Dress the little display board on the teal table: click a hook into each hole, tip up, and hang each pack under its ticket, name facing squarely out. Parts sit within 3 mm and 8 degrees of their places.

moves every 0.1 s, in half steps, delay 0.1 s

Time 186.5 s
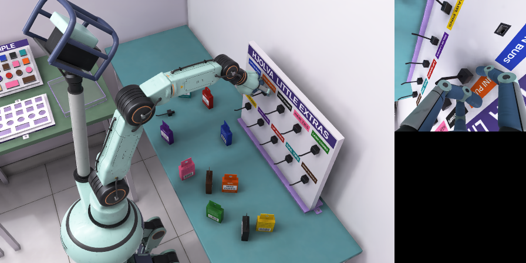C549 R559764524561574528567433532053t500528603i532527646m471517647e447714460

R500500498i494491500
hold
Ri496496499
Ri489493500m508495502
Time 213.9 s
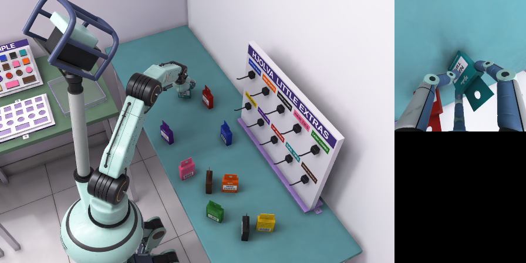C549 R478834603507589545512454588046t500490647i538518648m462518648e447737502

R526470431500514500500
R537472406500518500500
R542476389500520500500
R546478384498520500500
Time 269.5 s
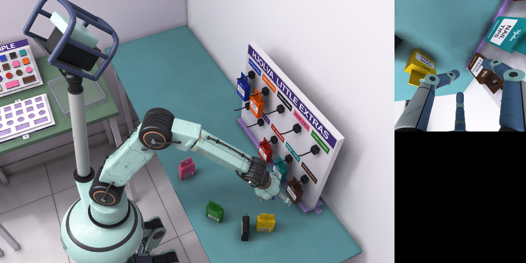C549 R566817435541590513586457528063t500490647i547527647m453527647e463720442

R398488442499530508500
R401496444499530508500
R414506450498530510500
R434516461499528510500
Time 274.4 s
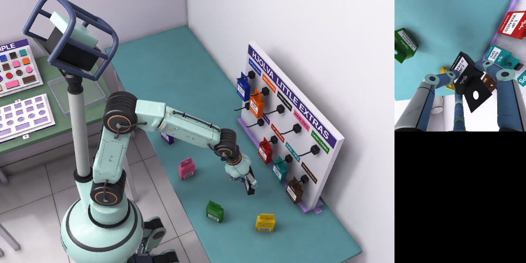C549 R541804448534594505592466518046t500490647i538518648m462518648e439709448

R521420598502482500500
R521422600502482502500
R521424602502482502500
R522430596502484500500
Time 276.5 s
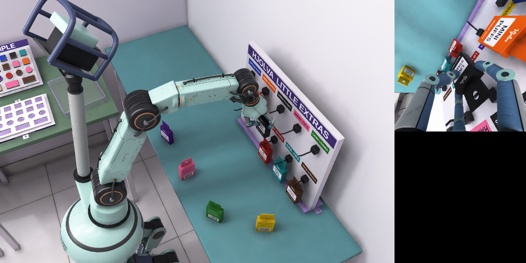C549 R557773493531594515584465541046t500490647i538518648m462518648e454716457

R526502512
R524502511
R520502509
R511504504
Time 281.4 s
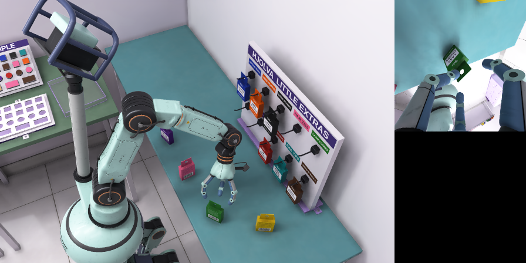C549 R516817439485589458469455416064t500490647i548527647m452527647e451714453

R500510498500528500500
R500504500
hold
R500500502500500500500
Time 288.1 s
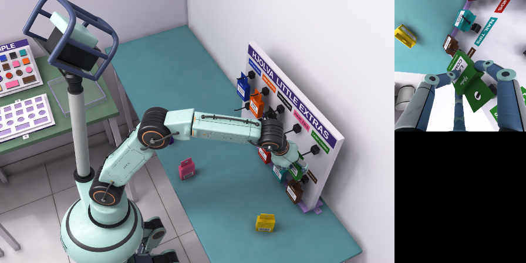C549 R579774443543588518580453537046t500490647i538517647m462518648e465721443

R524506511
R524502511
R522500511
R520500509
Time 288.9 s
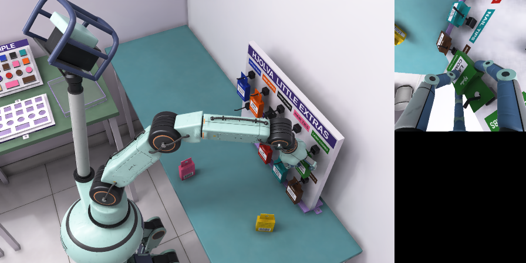C549 R587776446544588518580452537046t500490647i538517647m462518648e472727443

hold
Ri514508500m486508500
Ri518511499m482511499
Ri519511499m481511499
Ri508506499m492506499
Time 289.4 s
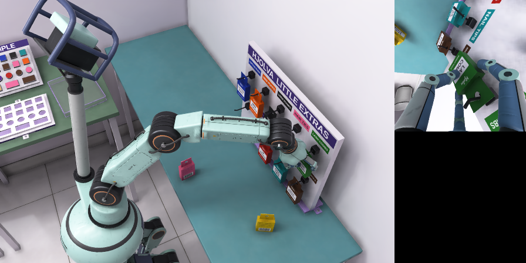C549 R587776446544588518580452537059t500490647i546523648m454523649e472727443

Ri497501499m503500499
Ri493499500m507499499
Ri494498500m507499499
Ri496499500
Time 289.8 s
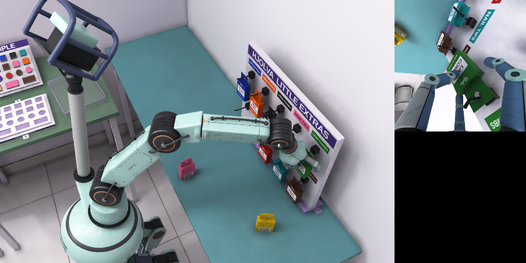C549 R587776446544588518580452537068t500490647i551528647m449528647e472727443

hold
hold
hold
hold
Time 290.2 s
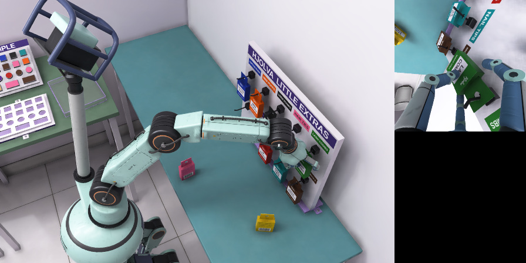C549 R587776446544588518580452537063t500490647i548527647m453527646e472727443

hold
hold
hold
R492492497500502502500
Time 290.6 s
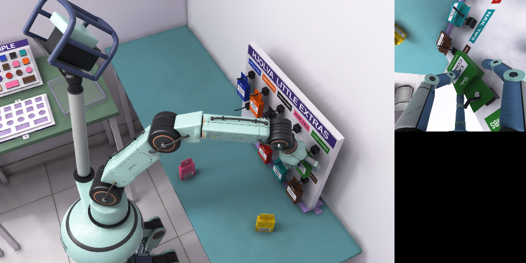C549 R587776446544588518580452537063t500490647i547527647m453527646e472727443

R485480494500506502500
R476472489498512502500
R472470486497520507500
R465472483498534510500
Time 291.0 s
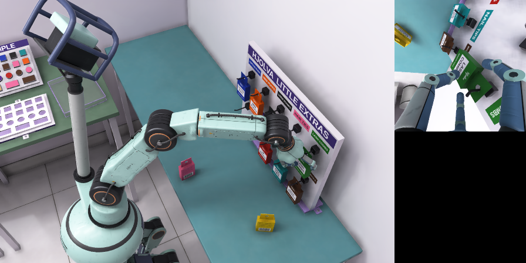C549 R583772445544589515583454532063t500490647i547527647m453527646e469724443

R456478478498548514500
R445496472499558518500
R440516464499562520500
R440538460501564522500
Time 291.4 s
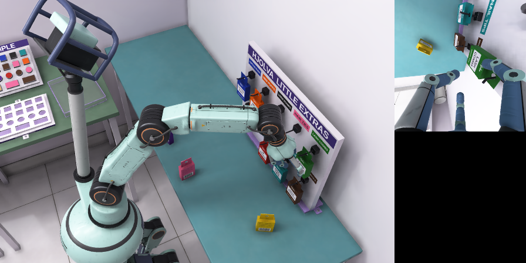C549 R574769440538593501593462505063t500490647i547527647m453528646e464721445

R442558460503566522500
R450574461507568519500
R463584465509566519500
R482590472511564519500
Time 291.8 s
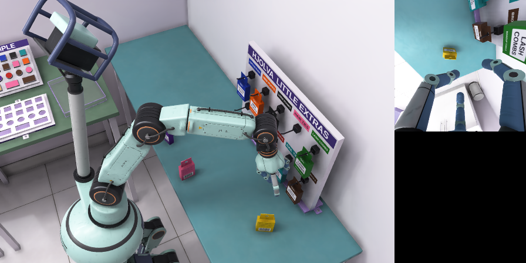C549 R561781431521597490588477459063t500490647i547527647m453528646e461719445

R497592480513566516500
R508588489514566514500
R513582494516566512500
R516568496518566510500
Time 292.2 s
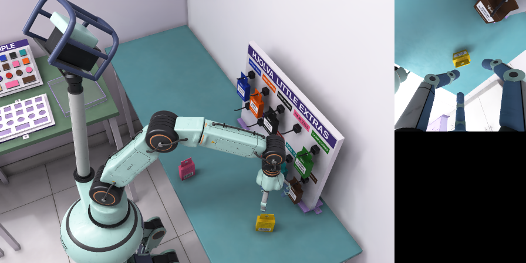C549 R559800426504600493560492420063t500490647i547527647m453528646e470725442

R514556496519566507500
R508540497519564503500
R504530497518560501500
R502518500514544500500
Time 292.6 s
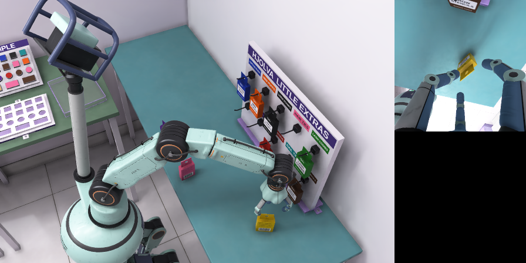C549 R561813426499600508510508401063t500490647i547527647m453528646e478732438

R502512500508528499500
R500504500504514499500
hold
hold
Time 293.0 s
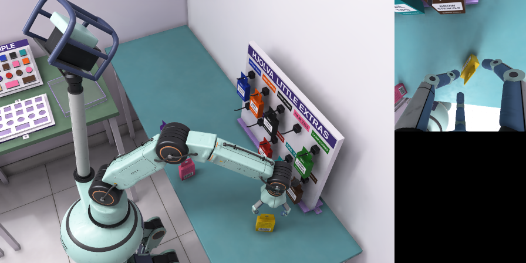C549 R562815426501599514491514401063t500490647i547527647m453528646e478732436

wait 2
R498512498
R498526498
R496536499500498498500
R496538499
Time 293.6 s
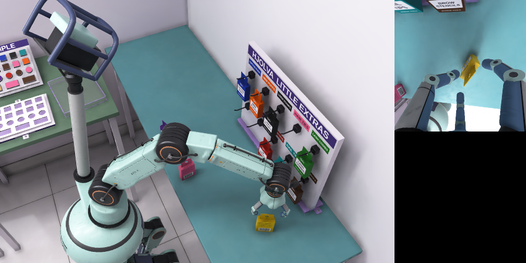C549 R561817426501599514491514401063t500490647i547527647m453528646e478733436

R496538499
R498538498
R500536500
R500534500
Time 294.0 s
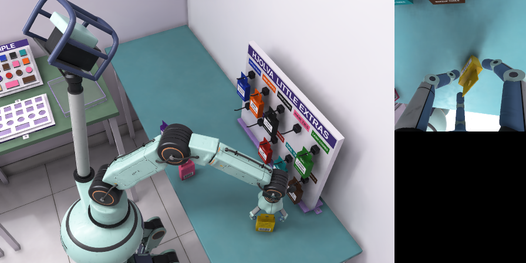C549 R560827426501599514492514401063t500490647i547527647m453528646e480734436

R500528500
R500518500
R500508500
hold
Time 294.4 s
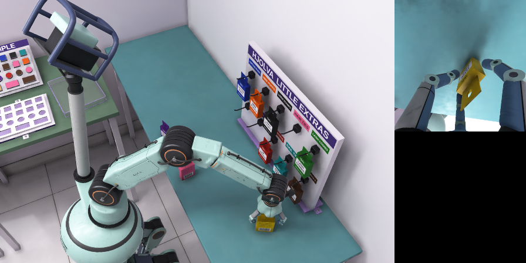C549 R560832426501599514492514401063t500490647i547527647m453528646e481736436

hold
hold
Ri484491500m515491500
hold
Rm514492500
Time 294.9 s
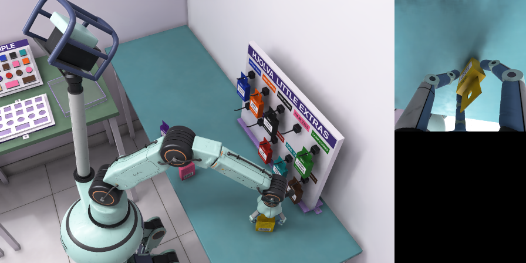C549 R560833426502599514492514401053t500490647i540523647m459524647e481736436

Ri488494499m513493499
Ri483494498m516494498
Ri483495498m515496498
Ri484497498m515498498
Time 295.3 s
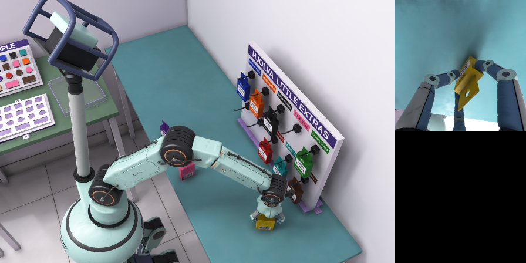C549 R560833426502599514492514401046t500490647i538517648m462518647e481736436

hold
hold
R500494502500498500500
R499488504500494500500
R492484517500486500500
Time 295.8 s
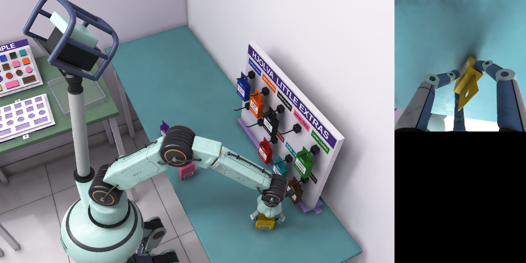C549 R560832426502599514492514401046t500490647i537517648m462518648e481735436

R485482535500478500500
R472482559500472502500
R463484580500468502500
R459490593500466500500
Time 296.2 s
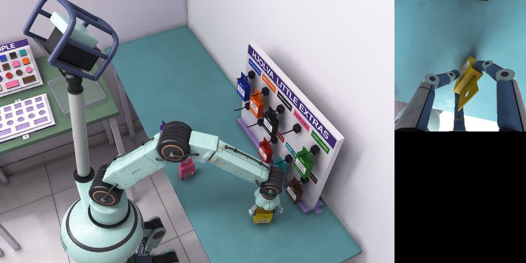C549 R557829433499599514507514401046t500490647i537517648m462518648e478732439

R458498597500466500500
R464506582500468500500
R471512563500470502500
R483516537500478502500
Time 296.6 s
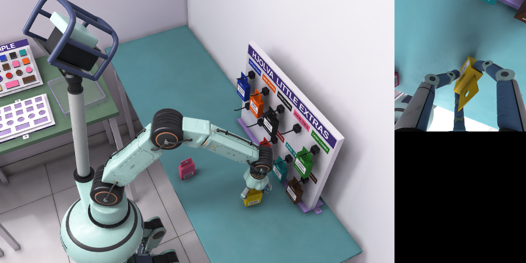C549 R549828453496599513532513406046t500490647i537517648m462518648e472727447

R494516517502486500500
R499510504
hold
hold
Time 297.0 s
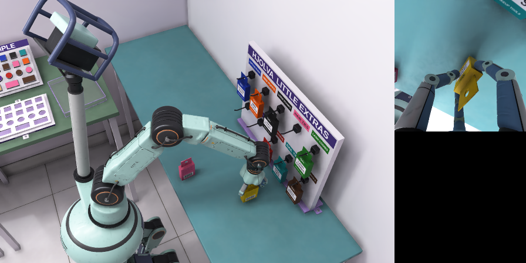C549 R546831458494599513543514411046t500490647i537517648m462518648e472727449

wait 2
R500502500498500500500
R500506500496498499500
R500510500496498499500
R500510500
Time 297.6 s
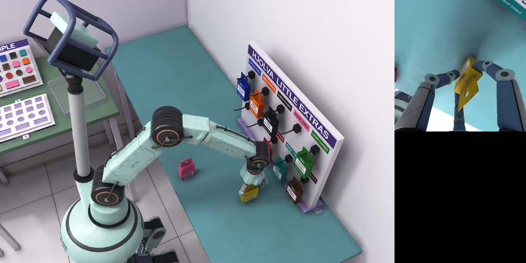C549 R546831458494599512543513410046t500490647i537517648m462518648e473728450

R502510500498500498500
R500510500
R500500500500500500500
R500498500
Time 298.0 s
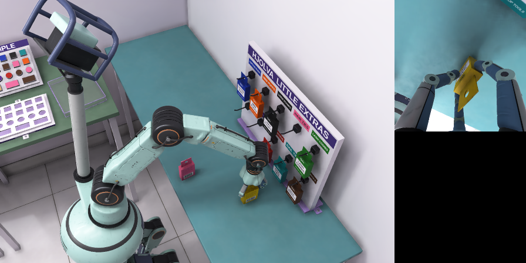C549 R546833458496599510543511410046t500490647i537517648m462518648e473728450

hold
hold
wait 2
Ri510506500m490506500
Ri518510499m482510499
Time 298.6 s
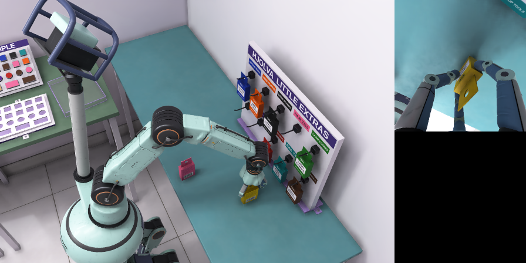C549 R546833458495599510543511410046t500490647i537517648m461518648e473728450

Ri519511499m481511499
Ri512508498m489507498
Ri499502499m502501499
Ri494500500m508499500
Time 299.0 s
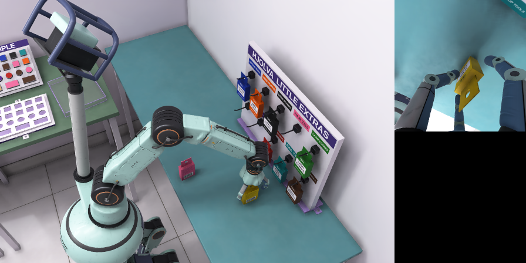C549 R546833458495599510543511410073t500490647i555527647m444528647e473728450

Ri493499500
Rm505499500
hold
hold
Ri499500500
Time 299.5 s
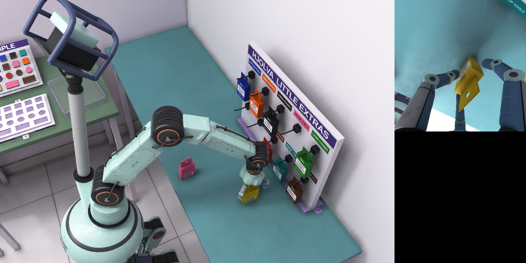C549 R546833458495599510543511410063t500490647i548527647m453527647e473728450

hold
R500500500498500500500
R498502502492500497500
R497504505485500492500
R497504505478500489500
R495506505472500488500
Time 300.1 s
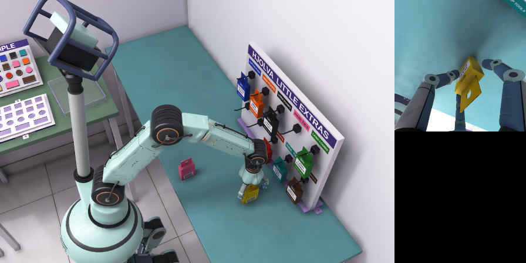C549 R546833458497600506543507410063t500490647i547527647m453527647e472727452

R497506507469500484500
R495506509467500485500
R495508507467500485500
R497508507469500484500
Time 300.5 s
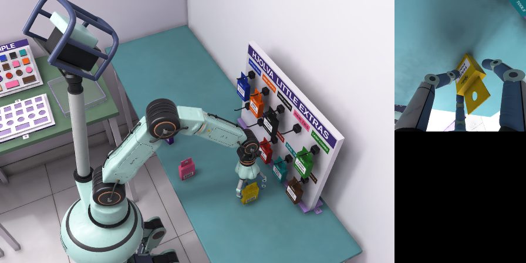C549 R546835459508598482543480412063t500490647i547527647m453527647e468725457

R497506507476500487500
R497504505482500490500
R498502502489500496500
hold
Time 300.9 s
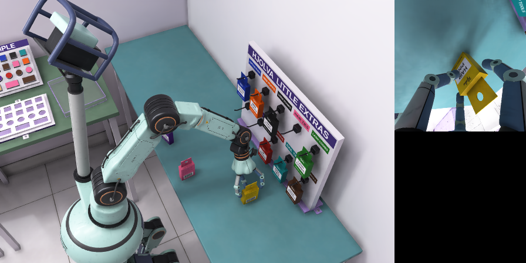C549 R545836459517592465540461417063t500490647i547527647m453527647e467726461

hold
hold
Ri484491500m516491500
hold
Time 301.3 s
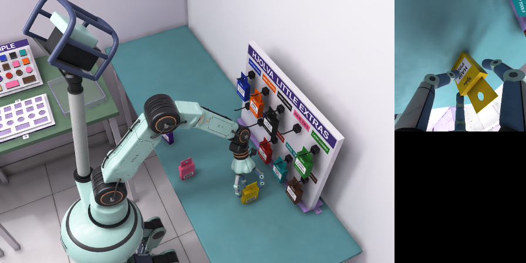C549 R545836460518591463539459418063t500490647i547527647m453527647e467726462

hold
Ri488494499m512494499
Ri484493498m516494498
Rm516495498
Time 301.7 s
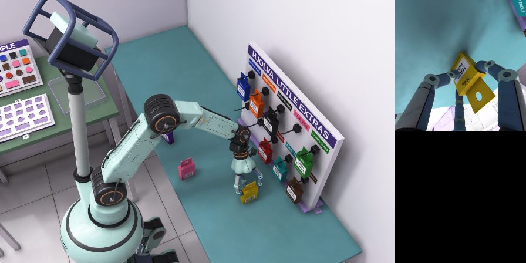C549 R545836460518591463539459418048t500490647i538520647m462520647e467726462

Ri484496498
Rm515497498
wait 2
R500496502500496500500
R499488506500492500500
R495482519500480500500
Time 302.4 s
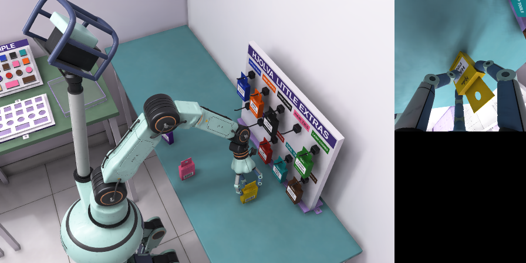C549 R545835460518591463540459418046t500490647i538518648m462518648e467726462

R489478536502466500500
R481476563502452500500
R472474587500444502500
R469472606500438502500
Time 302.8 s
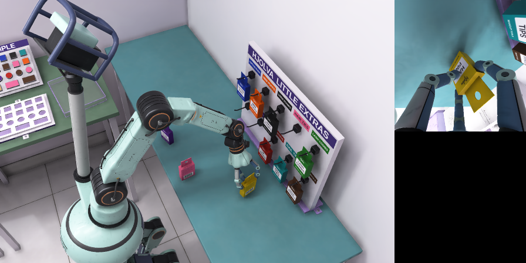C549 R543831468526591469558459430046t500490647i538518648m462518648e461722462

R470474614500436500500
R469476616500436500500
R467478616502438502500
R467480620502436502500
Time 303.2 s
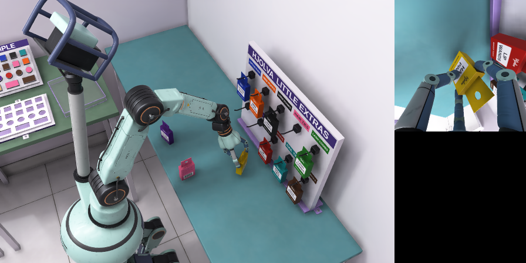C549 R537825492538591483584459465046t500490647i538518648m462518648e453718464

R469482620502436500500
R471486618502438500500
R474488613502440502500
R480488600500446502500
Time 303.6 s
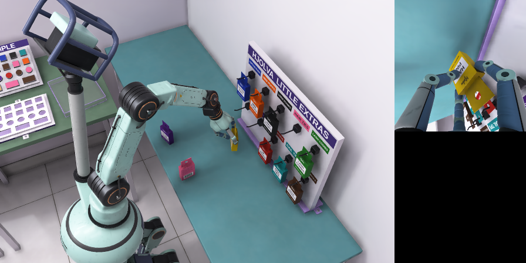C549 R531821516541591500591459502046t500490647i538518648m462518648e449717468

R486492585502454500500
R497496559502468500500
R507496535502482502500
R508498515
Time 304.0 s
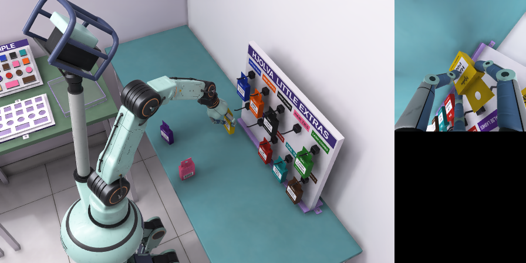C549 R527819536538591515584459535046t500490647i538518648m462518648e451719472

R503500504500498500500
R500500500
hold
hold
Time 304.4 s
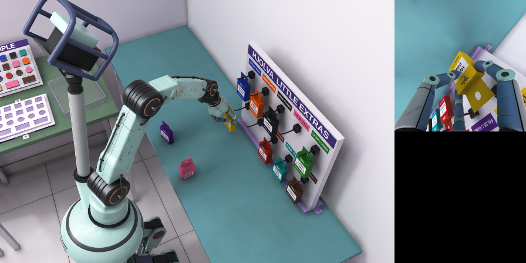C549 R528819540537592517583460540046t500490647i538518648m462518648e452720473

R509502505502502498500
R516504510
R520506513500504498500
R522508513499504496500
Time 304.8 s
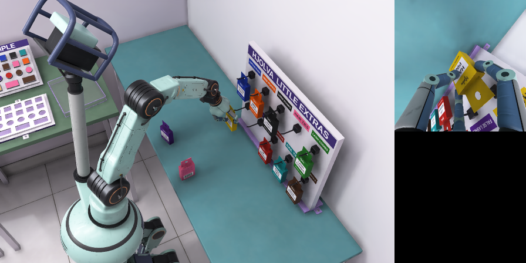C549 R529819541538591517583459538046t500490647i538518648m462518648e453721474

R524508513
R524510513
R526506512
R526504512
